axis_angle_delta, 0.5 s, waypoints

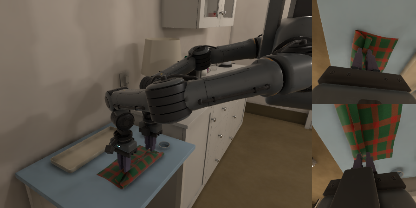R 508 83 58, 0 0 -100, 97 -23 0, 15. L 548 253 58, 0 0 -100, 97 -24 0, 15. Base. Camera 188 866 603, 33 -87 -37, -93 -36 1

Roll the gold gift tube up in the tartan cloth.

right position: -2.7 2.0 2.2; rotation: 0.17 -0.98 0.07 9.5
left position: -3.2 -0.7 2.2; rotation: -0.63 -0.77 -0.10 9.6
base: 0.0 0.0 0.0
